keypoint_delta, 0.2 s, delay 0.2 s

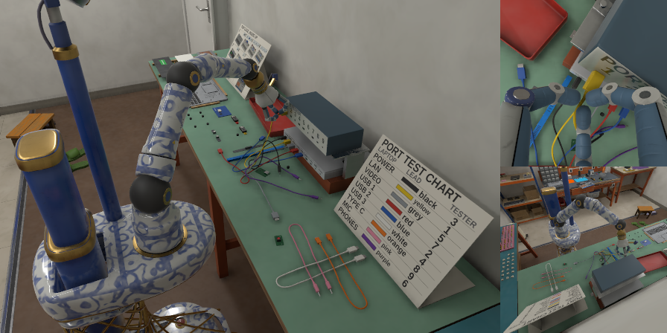R 90 748 1423, 46 85 25, 44 3 -90, 10, tips 0 -13 133, 10 6 131, -13 7 132. Base. Camera 1722, -2 57 82, 100 3 0

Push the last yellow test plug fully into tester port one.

R494480496497499507505500491t500497500i505503502m495501501 B500500500
